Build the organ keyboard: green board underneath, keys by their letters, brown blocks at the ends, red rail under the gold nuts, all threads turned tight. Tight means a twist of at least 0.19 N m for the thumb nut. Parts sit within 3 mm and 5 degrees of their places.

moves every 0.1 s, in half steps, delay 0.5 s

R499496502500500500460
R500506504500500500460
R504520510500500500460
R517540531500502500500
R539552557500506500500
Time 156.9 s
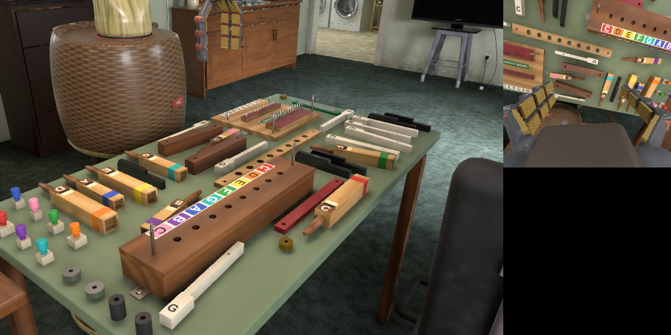C527 R479552491500600501465501406132e430410549

R558554585500508500460
R572546603499510497460
R578538615499510497460
R580532620499510497463
R583526619501510498500
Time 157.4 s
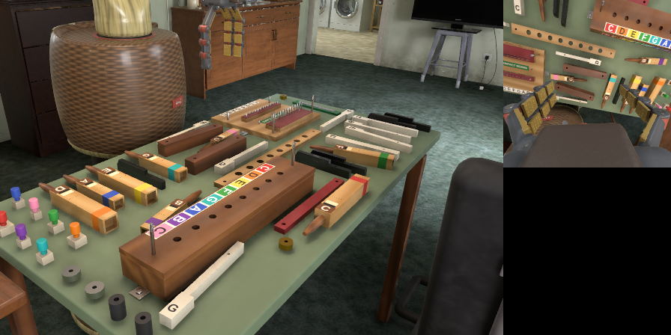C527 R483559497499600501463501407122e434413548

R583524619502510496500
R583522617503510497500
R583522617503510497500
R583520617503510497500
R583520619502510496500
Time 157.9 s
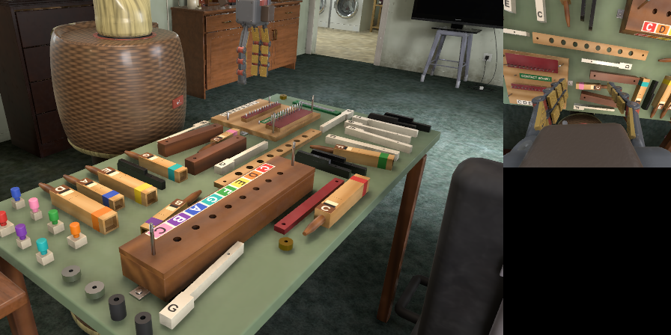C527 R502569525498600499455499411077e447416556

R581520618502512496500
R581522618503512497500
R582524616503510497500
R582526614503510497500
R581530614501510498500
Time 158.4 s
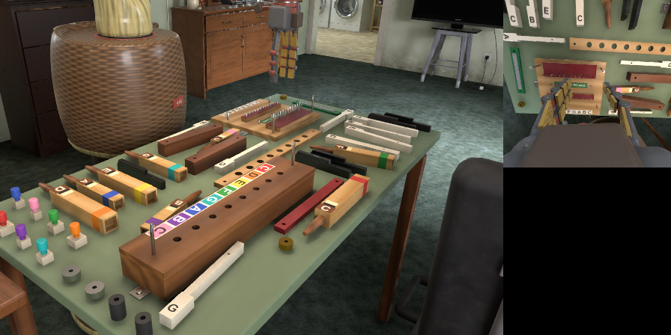C527 R520575551499600500448499415068e459421565

R581536614501512498500
R575544605502510496500
R564554592503508497500
R545554564503506497500
R525544534
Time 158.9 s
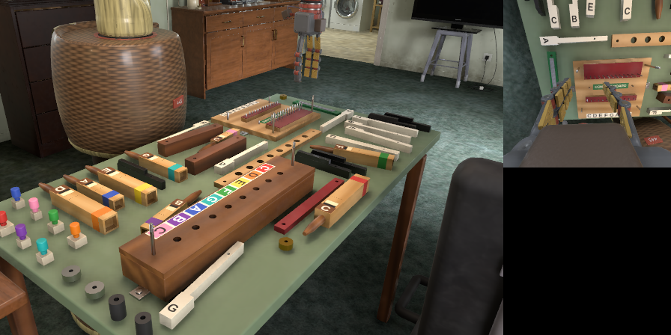C527 R543584584499600499439499421068e476432582

R511524511
R502508501
hold
hold
hold
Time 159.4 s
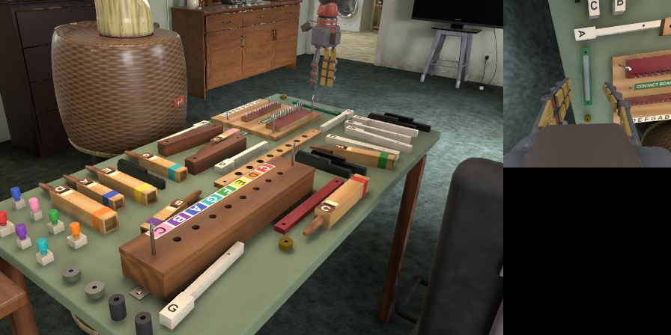C527 R556597604499600499434499425068e489447594

hold
hold
R496494498
R494492498
hold
hold
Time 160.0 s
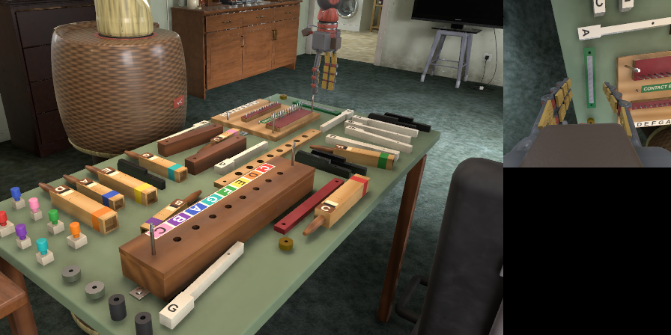C527 R557598604500600500434500425068e489448594

hold
R492502499500500500468
R486508496
R484518498
R487526499
R489534500
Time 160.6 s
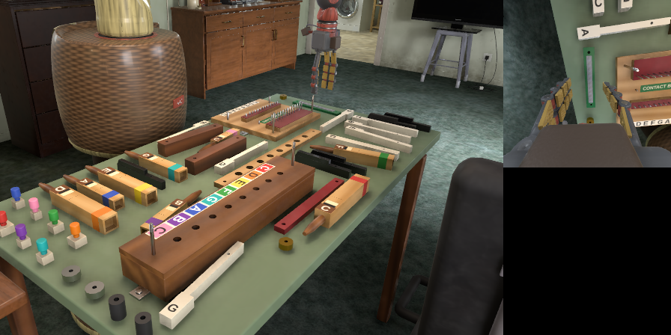C527 R556598604500600500434500425068e489447594

R494536498
R499536497
R498534499
R496528500
R498518499
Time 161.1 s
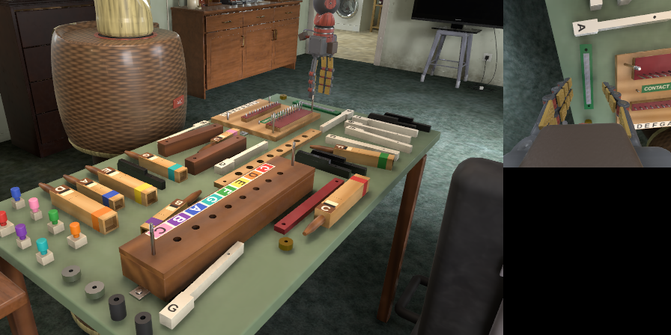C527 R554604604500600500434500425058e490450594

R498508499
hold
hold
R498496499500498500484
hold
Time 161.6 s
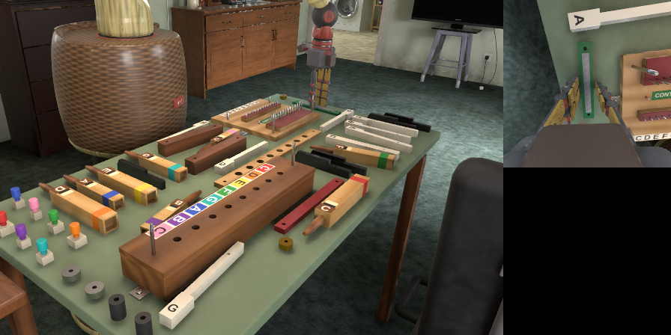C527 R554612604500600500434500425036e494456594

R498496499500500500500
hold
hold
hold
hold
hold
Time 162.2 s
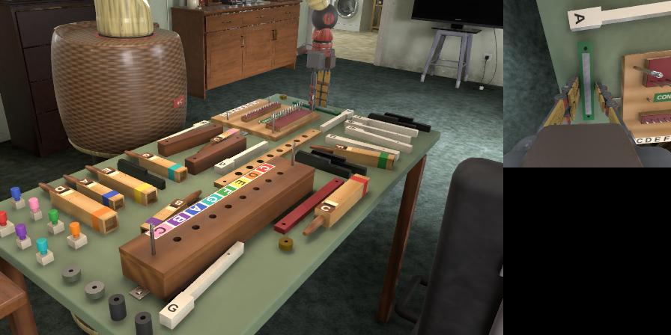C527 R554613604500600500435500424036e494457594

R496496498500500500490
hold
hold
hold
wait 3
R498482499
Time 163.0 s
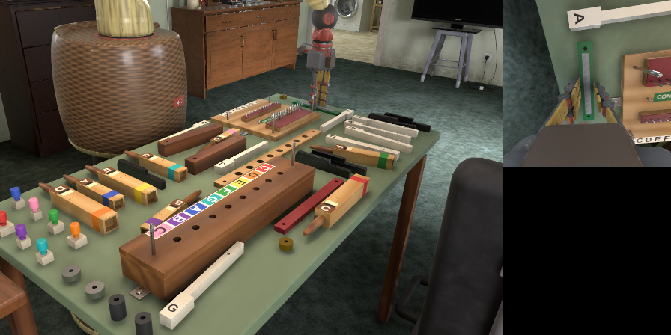C527 R554613604500600500434499425027e494457594

R498464499
R498432499
R493410495500504500500
R481398483500520500500
R461406464500542500500
R434434440501570503500
R415464423501590503500
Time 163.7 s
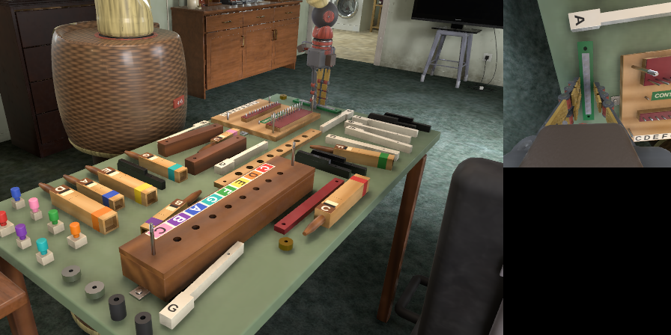C527 R554610604500600500434500425027e493455594

R405488415501602503500
R405498415499604502500
R406508418499602502500
R409518421499598502500
R423528431498584504500
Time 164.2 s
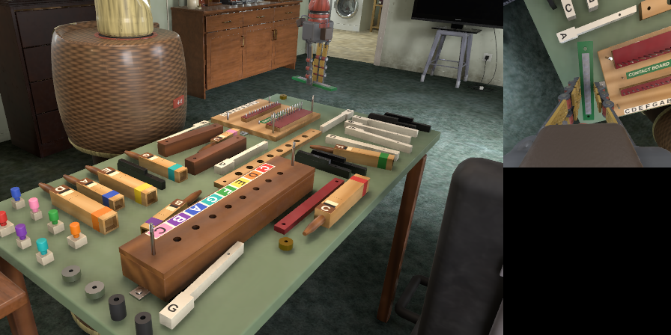C527 R547589597501600500417500445027e481437589

R439532444497566503500
R462534467497540501500
R481528483498520499500
R492516494500508500500
hold
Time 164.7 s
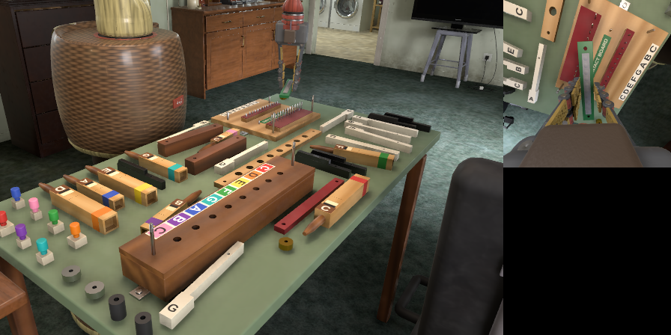C527 R522591575499600501407499537027e470430576

hold
hold
R499504497
R499512497
R499516497
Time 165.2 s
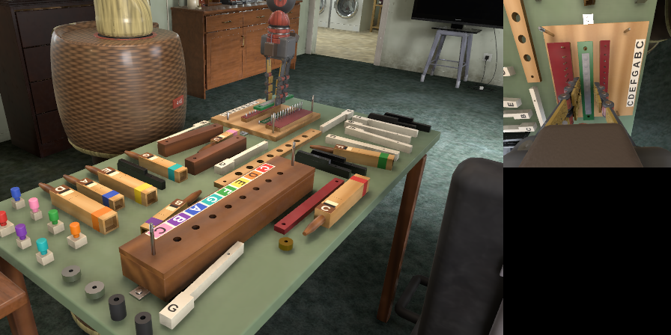C527 R516598568498600500420498560027e472433573

R498516499
R498520499
R496526500
R498526499
R498522499
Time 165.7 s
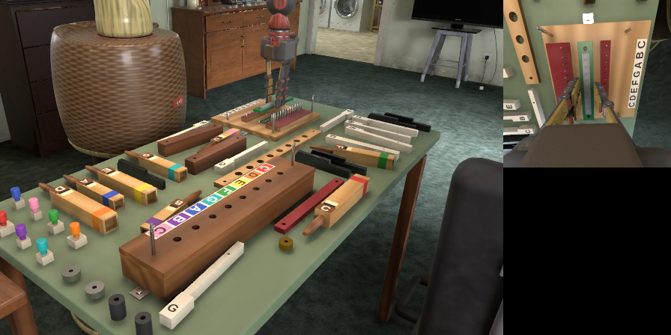C527 R516600568498600500420498560027e473434573

R498518499
R496512498
R498504499
R498500499
hold
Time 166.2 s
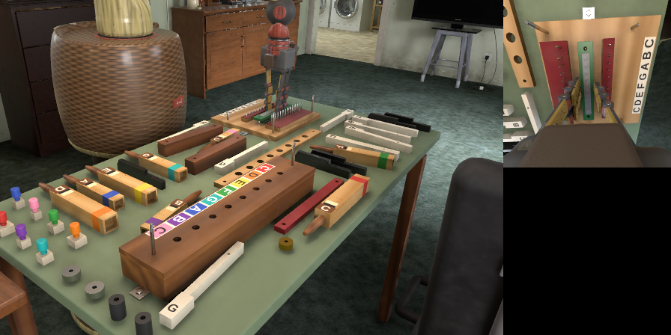C527 R516606568498600500420498560027e477439572

hold
R496496498500500500510
R496496498500500500506
hold
hold
hold
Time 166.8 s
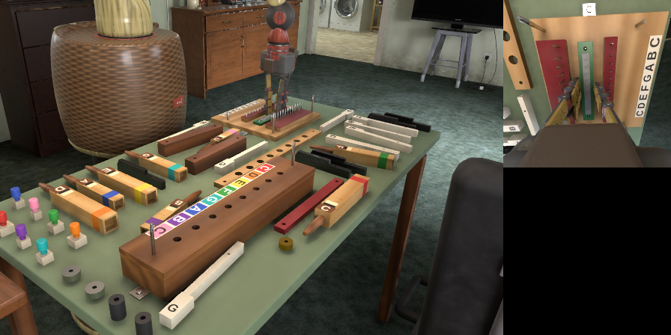C527 R516609568498600500420499560027e479441572

hold
R498498499
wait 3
R498480499
R500458500
R516424498
R538406496501500498509
R580412490
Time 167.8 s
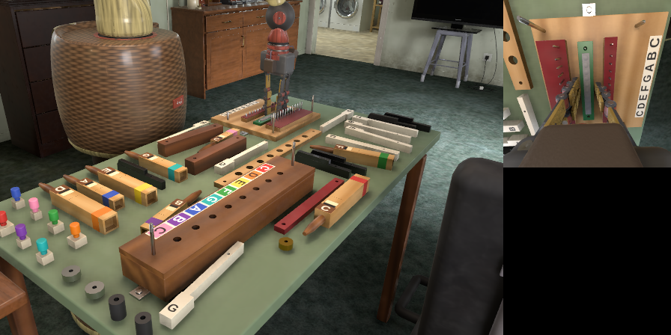C527 R516609568498600500420499560033e479442572

R616438487500500500500
R643470484
R647494485498500499500
R632518485
R607534488
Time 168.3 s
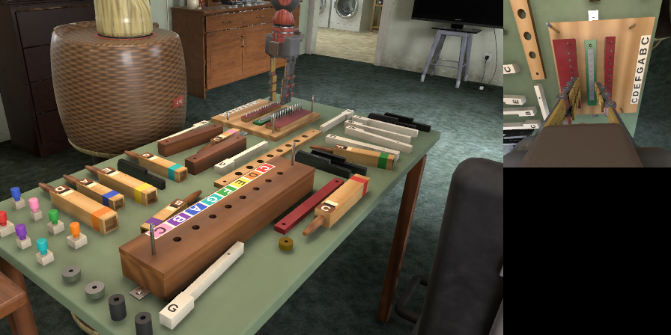C527 R524592568500600500420500560033e472432573

R561542493
R525538497
R501522498
R496506498
hold
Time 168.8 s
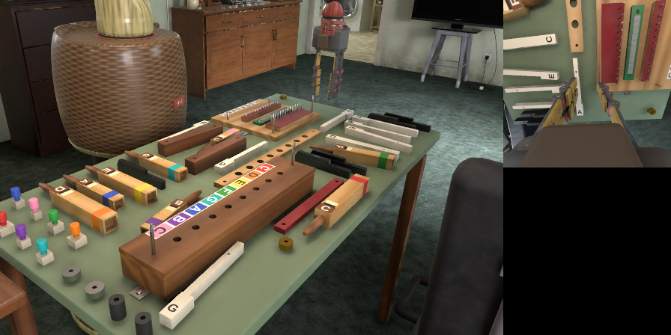C527 R558593565498600499420499560042e488445572

R498498499501500498500
hold
hold
R499500502500500500478
R502506505
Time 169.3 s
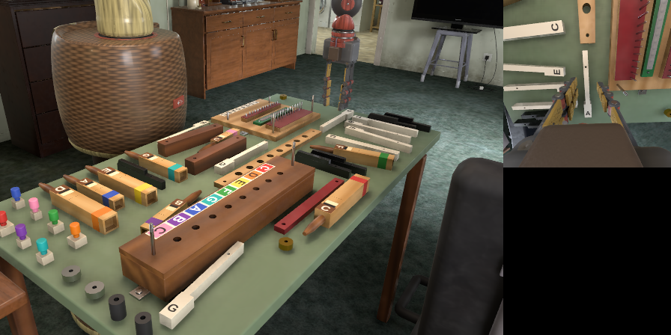C527 R561598564499600499420500560042e491450572

R506512507
R505514504
R502516501
R500516500
R498522499
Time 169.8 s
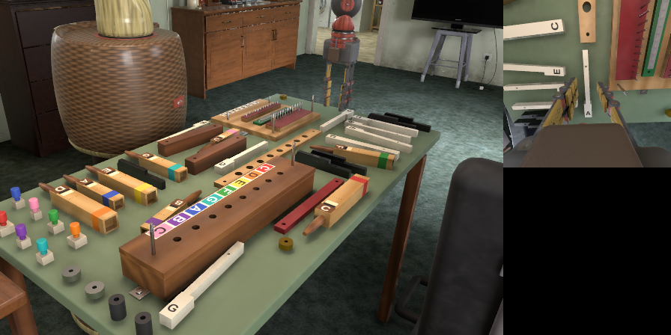C527 R562599565500600500420500560042e492451572

R498528499
R498530499
R498524499
hold
R496500498
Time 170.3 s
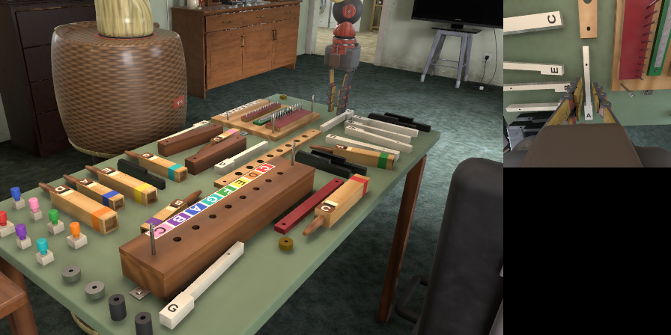C527 R563604566500600500420500560020e494455572

R498494499
R498496499500498500487
hold
hold
hold
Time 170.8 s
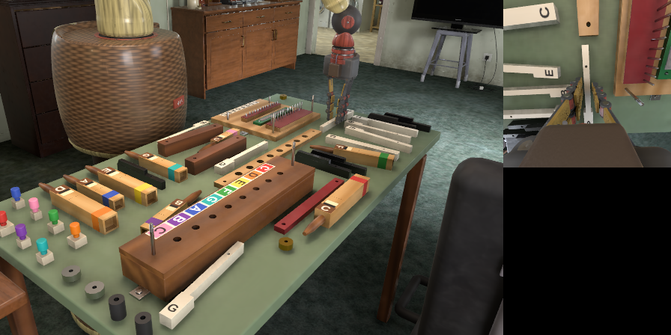C527 R563610566499600500420500560020e496459572

hold
hold
hold
hold
hold
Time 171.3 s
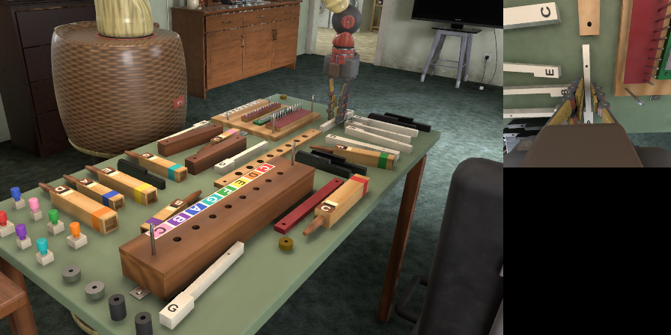C527 R563610566499600500419500559012e496459572

hold
R496482498
R496464498
R498432499
R491410501500496500500
R468400498500474500500
R435408495499448502500
R404434491499422502500
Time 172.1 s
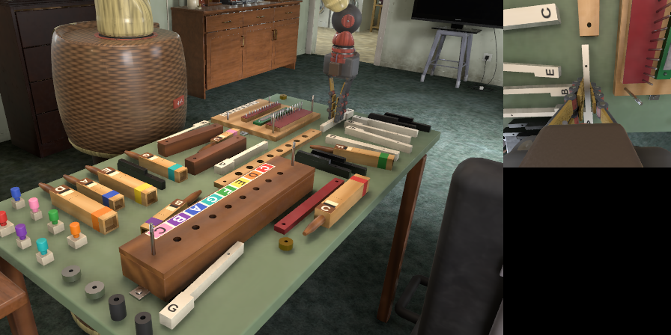C527 R563608566500600499419500559012e496458572

R385460489501406503500
R376484490500396504500
R376496490498396504500
R379506489498396504500
R383516490499400502500
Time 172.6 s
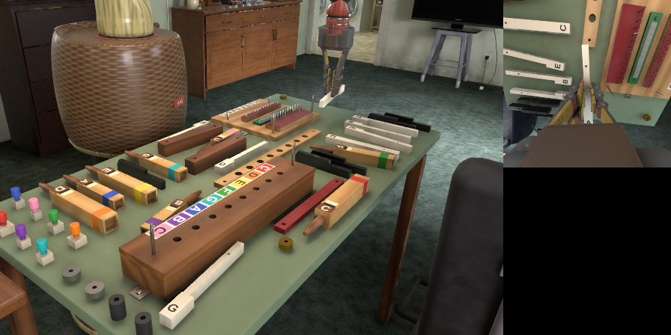C527 R555588565501600499408501539012e485442573

R400526491499414502500
R419532492499432502500
R450532494499456502500
R475528498499478502500
R490516498
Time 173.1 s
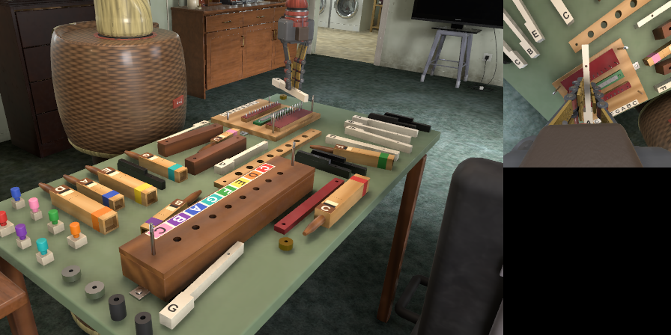C527 R525586562500600499412500452012e469429571

hold
R496496498500500500500
hold
hold
R497504501
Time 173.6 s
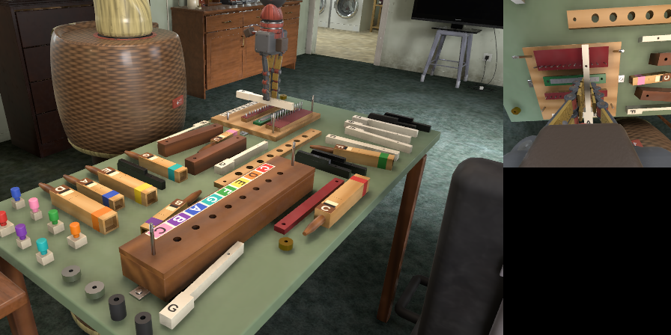C527 R511594561499600499440499420012e466430569

R497510501
R496516500
R498518499503500499500
R498520499
R498522499
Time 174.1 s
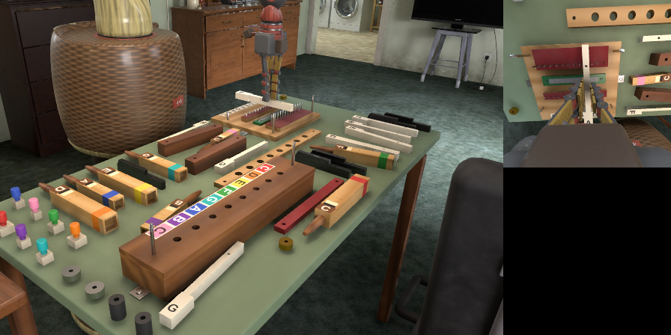C527 R511594561499600499440499420012e467430569

R498520499
R498516499
hold
R496500500
hold
